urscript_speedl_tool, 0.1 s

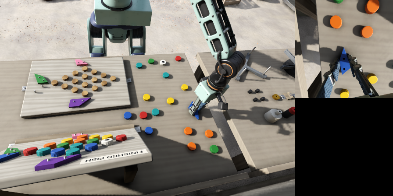R 295 614 364, 1 100 1, -89 1 -46, 29. Base. Camera 639, 11 83 55, 99 -13 0

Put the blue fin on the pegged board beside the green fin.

speedl(in_tool([-0.015, 0.016, -0.101, 0.00, 0.00, 0.00]), a=5)
rq_move(255)
set_base([0.000, 0.000, 0.00])
